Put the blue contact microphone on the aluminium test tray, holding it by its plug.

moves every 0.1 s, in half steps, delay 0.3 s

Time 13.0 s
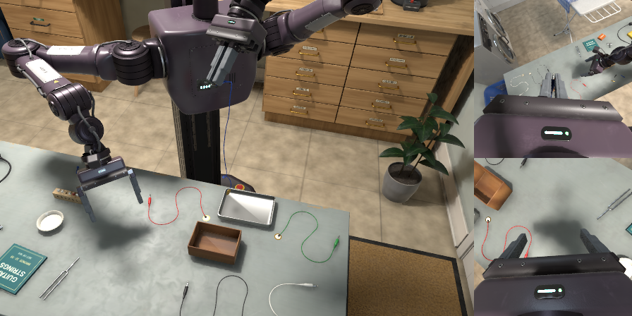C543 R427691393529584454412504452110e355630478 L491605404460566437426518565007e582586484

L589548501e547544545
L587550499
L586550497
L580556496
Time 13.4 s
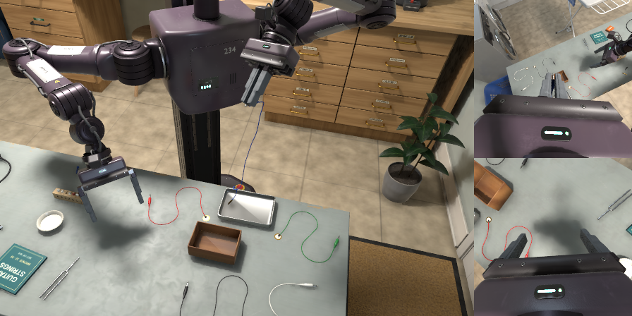C543 R427690393529584454412504452110e355630478 L511615404459566436426517565007e595597493

L552570495504500501500
L513584496506498499500
L474586496509498497500
L446580495508498499500
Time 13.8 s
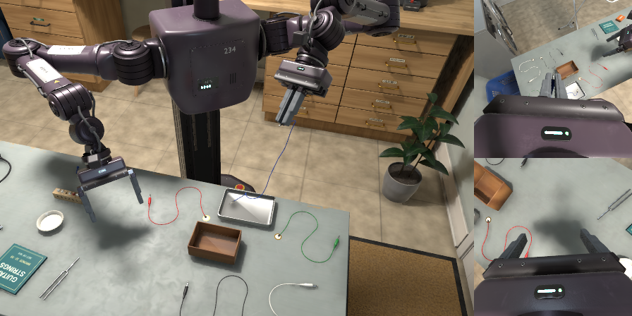C543 R427690393529584454412504452110e355630478 L529628403459566437426517565007e602608501

L427564501506498499500e481500448
L415548510506500499500e473490443
L408538514
L406536516504500501500
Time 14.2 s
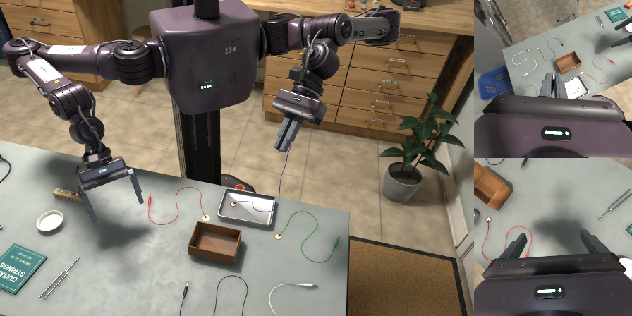C543 R427691393529584454412504452110e355630478 L522646401460570441426513565007e600611493

L410540517504498501500
L411542519504500501500
L413542521506500501500
L415544524506500499500
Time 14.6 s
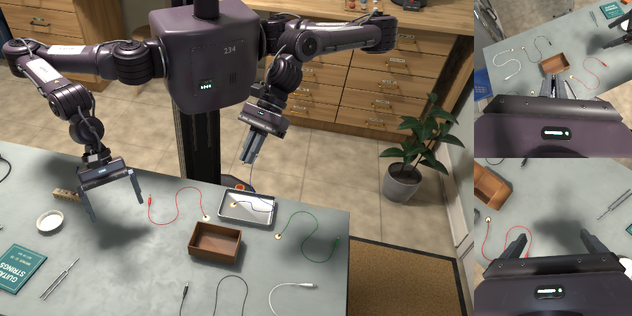C543 R427690393529584454412504452110e355629478 L502655404461572443425511566007e591609479

L421552525506500499500
L433554525506500501500e443510452
L460534517
L488510508500500500500
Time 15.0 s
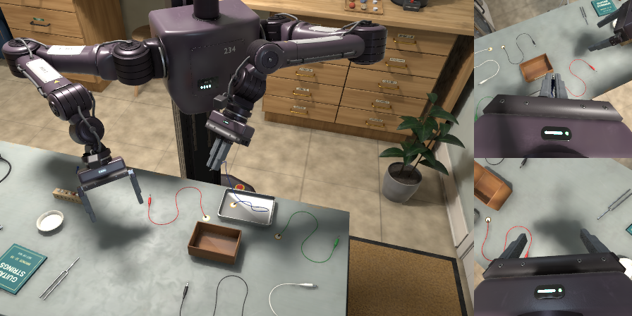C543 R427691393529584454412504453110e355629478 L482665408461575447425508566007e578610465

hold
hold
hold
hold
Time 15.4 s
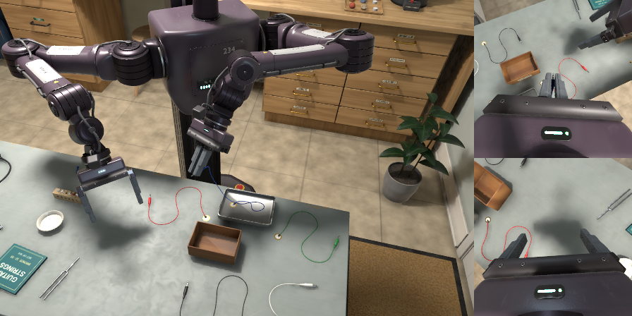C543 R427691393529584454412504452110e355629478 L475672410461576448425507566007e574611461

hold
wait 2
L505498470502510500500
L513500437504518499500
L528502432506520499500
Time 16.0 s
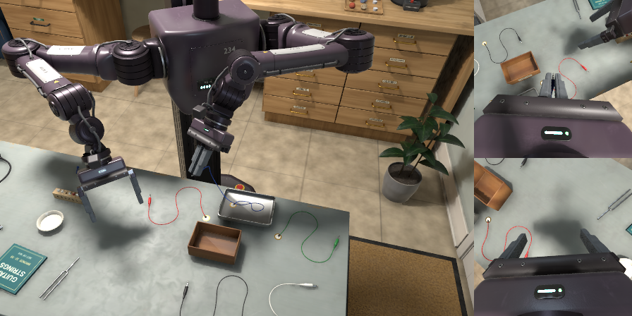C543 R427690393529584454412504452110e355629478 L475672410461576448425507566007e574610461

L541506450504520501500
L553522487504520501500
L562540519504520499500
L560552531504520499500
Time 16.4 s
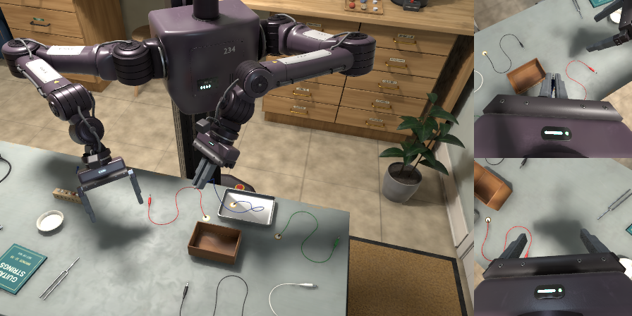C543 R427691393529584454412504452110e355629478 L480673397455578457436505576007e577614462

L556558530504520499500
L552562527504520499500
L548564525504520499500
L547568522504520499500e519520520
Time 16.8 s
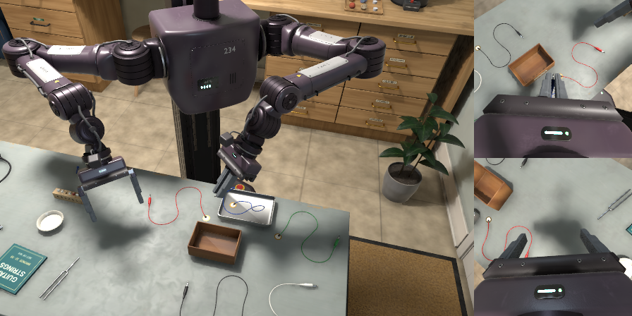C543 R427690393529584454412504452110e355629478 L493684402450580467448503586007e587620470

Re500494498 L541568519505518497500
L525552510502512498500
L507534505
L502522502
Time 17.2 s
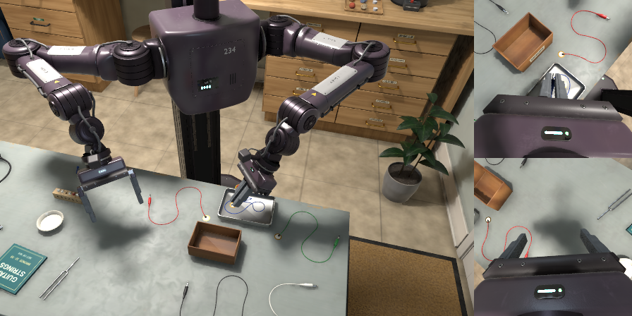C543 R427691393529584454412504452110e355629478 L503699406447582478462500592007e591625474

L502514502
L502506502
hold
hold
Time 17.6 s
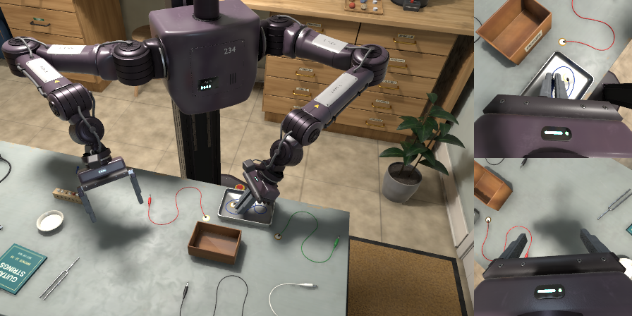C543 R427691393529584454412504452110e355629478 L504705406446582479464500593007e591627474

hold
L500500502
hold
hold
L500500502500500500513
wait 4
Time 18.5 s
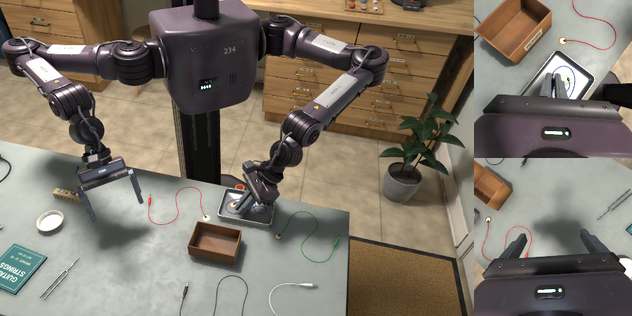C543 R427690393529584454412504452110e355629478 L504705406447582479463500593007e591627474

hold
L502496502
L505478505
L513454508500500502540
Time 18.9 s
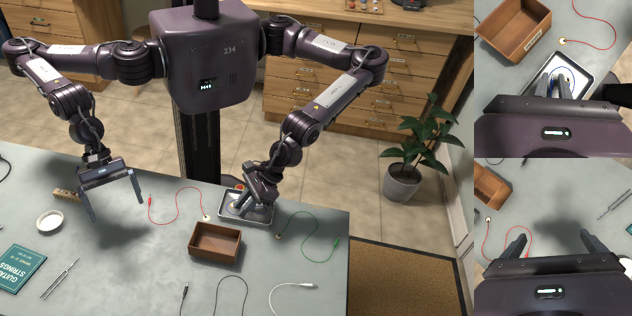C543 R427690393529584454412504452110e355629478 L504705406447582479463500593020e591627474

L532430514497500508540
L551418521494500513540
L564418527493500517540
L570426530493500517540
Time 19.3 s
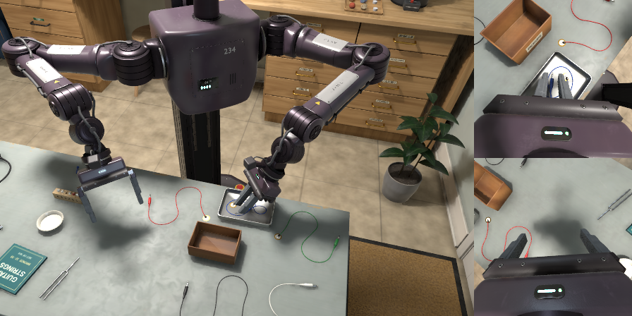C543 R427691393529584454412504452110e355629478 L506698407446581479463500593020e595624479

L562442527496500513540
L547460520496502510540
L524478512499502506540
L509492506500500502528
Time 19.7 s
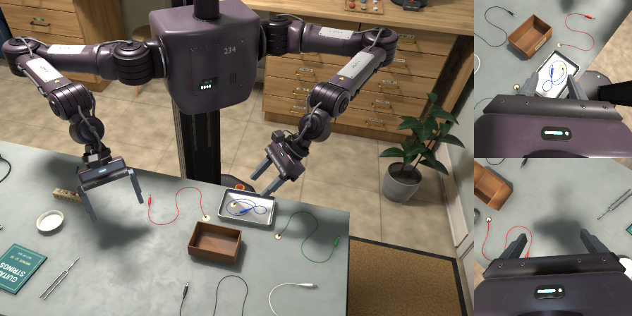C543 R427690393529584454412504452110e355629478 L522680413436572474463500593068e604622497

hold
hold
L500500502
hold
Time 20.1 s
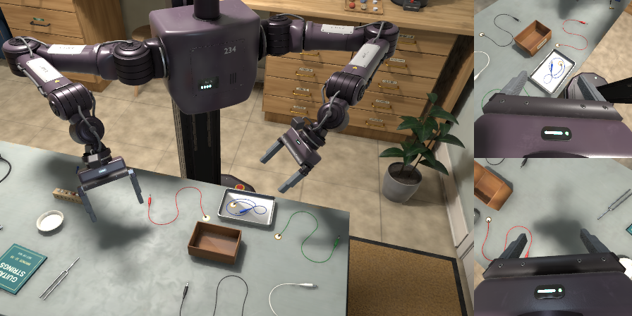C543 R427690393529584454412504452110e355629478 L525677415434570474463500593110e605622502

hold
hold
hold
hold
